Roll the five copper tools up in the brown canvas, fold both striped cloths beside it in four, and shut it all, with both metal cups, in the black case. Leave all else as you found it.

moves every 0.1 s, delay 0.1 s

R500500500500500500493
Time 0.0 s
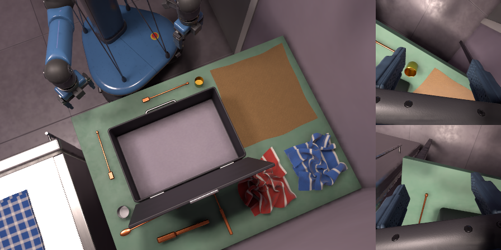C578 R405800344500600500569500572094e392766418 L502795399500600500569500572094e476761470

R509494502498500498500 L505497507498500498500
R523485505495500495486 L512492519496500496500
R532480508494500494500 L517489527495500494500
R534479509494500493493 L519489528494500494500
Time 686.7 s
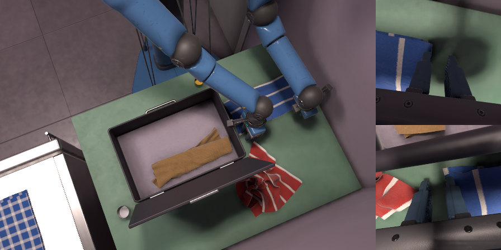C578 R558828313495598481463515591024e497734357 L613828338519598508538500408023e561751399

R499481500 L500480499
R499488500 L500488500
L500496500
hold
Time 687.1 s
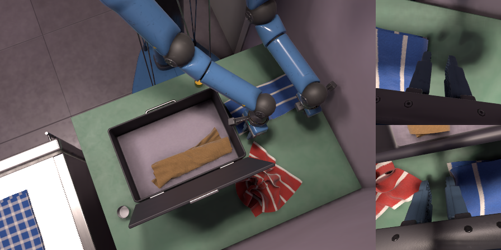C578 R558821313495598481463515591024e494737359 L613822338519598508538500408023e560752400

hold
hold
hold
R498487501500500499503 L495497502499494500507
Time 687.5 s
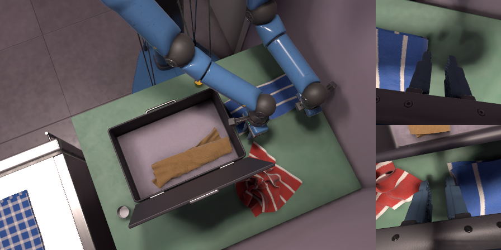C578 R558821313495598481463515591024e494737359 L613822338518598508538500408023e560752400

R495474502500499499506 L491494504498488500513
R493469503500499498500 L490492504497486500500
R493469503501500498500 L489492504497486500520
R494470502 L489493505497487501500
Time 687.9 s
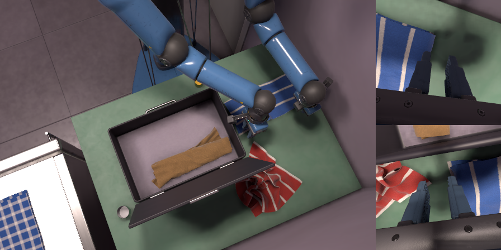C578 R556811314497598481462516591030e487743362 L610819339517598508553497416039e558753403

R495470501501500499505 L490493504497487501506
R494470502 L491493504497486501500
R492471502501500499500 L490494504497486501504
R485479500501500498500 L488498503497485501500
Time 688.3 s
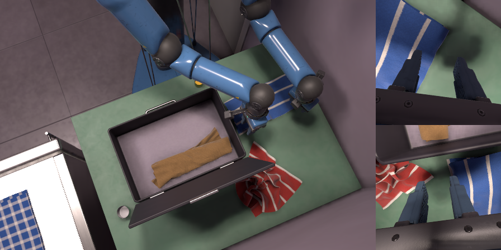C578 R553797314499598483462516591035e483745363 L605816341514599506570494429054e555754406

R477487498501500498505 L487502503498484501504
R473491497501499498500 L487504503499483501500
R472491496501499497500 L486504503498483501504
R473491497501500497500 L486504503498483502500
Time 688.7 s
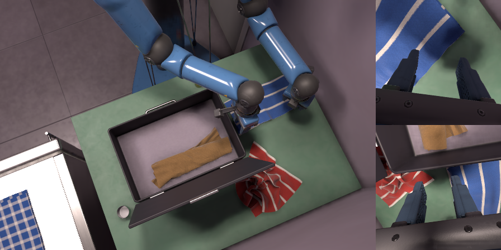C578 R543791314503599484462516591040e474749365 L599817342512599507586493449062e553755409

R475492498501500498500 L487504503498483502504
R485495498 L488504502498483501500
R495499499500500500503 L487504502498484501504
R500500500 L487504502498484502500
